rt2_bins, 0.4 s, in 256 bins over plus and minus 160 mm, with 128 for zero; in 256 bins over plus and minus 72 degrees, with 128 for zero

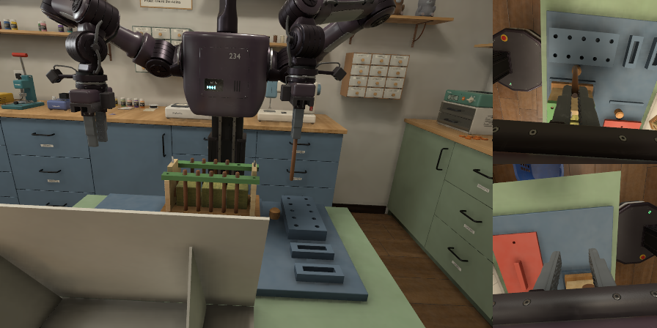R 460 -275 214, 0 0 -100, -100 0 0, 36. L 442 206 249, 0 0 -100, 100 0 0, 9. Base. Camera 1146 89 409, -94 0 -33, -2 100 5

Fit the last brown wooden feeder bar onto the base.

0 128 128 128 128 128 128 171 107 65 163 128 128 128 255 128 128 128
